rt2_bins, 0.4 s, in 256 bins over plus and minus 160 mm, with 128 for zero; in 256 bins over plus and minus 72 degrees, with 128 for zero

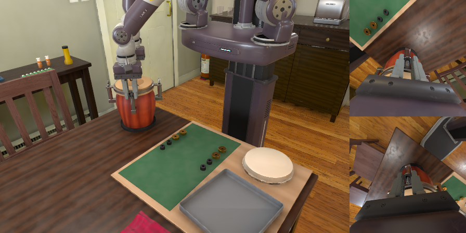R 326 -286 189, 1 0 -100, -76 64 -1, 23. L 456 -122 189, -1 1 -100, 77 -64 -1, 22. Base. Camera 893 633 597, -56 -65 -51, -75 66 -3

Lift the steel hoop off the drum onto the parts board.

0 129 128 140 128 128 128 254 129 128 139 128 128 128 254 128 128 128
